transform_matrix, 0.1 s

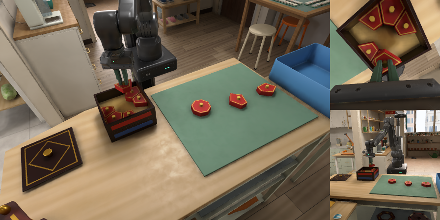R 410 -256 160, 0 1 -100, -50 -87 -1, 12. Base. Camera 1037 -361 616, -64 28 -72, 45 89 -6
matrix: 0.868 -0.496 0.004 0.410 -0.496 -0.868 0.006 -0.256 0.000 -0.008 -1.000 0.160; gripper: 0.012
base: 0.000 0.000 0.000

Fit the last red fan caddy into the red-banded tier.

matrix: 0.868 -0.497 -0.001 0.389 -0.497 -0.868 -0.001 -0.280 -0.001 0.001 -1.000 0.150; gripper: 0.000
